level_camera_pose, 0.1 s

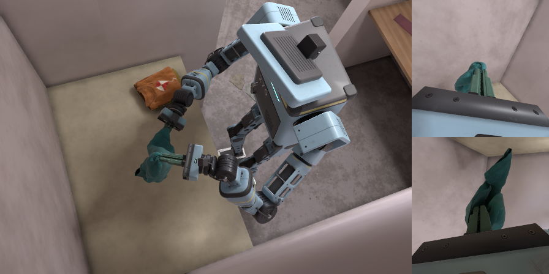R -32 1417 532, -40 4 -92, 87 35 -36, 3. L -17 1135 362, -98 9 17, 17 0 99, 3. Base. Camera 1670, 10 93 36, 99 -11 0
R492854383460504408587535464003 L496784340402509517517500599003 B500500500

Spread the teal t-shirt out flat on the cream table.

R489848389451505413580542457004 L497786336401509512512500599004
